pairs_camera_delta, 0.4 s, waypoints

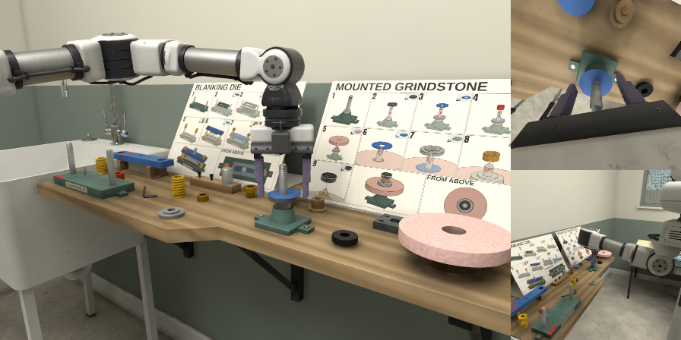R 52 37 717, 3 97 23, 99 0 -14, 72. Base. Camera 277, -2 -97 -23

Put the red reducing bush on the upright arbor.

position x=-3 y=-47 z=-9 rotation rx=-0.2 ry=-0.2 rz=-0.3
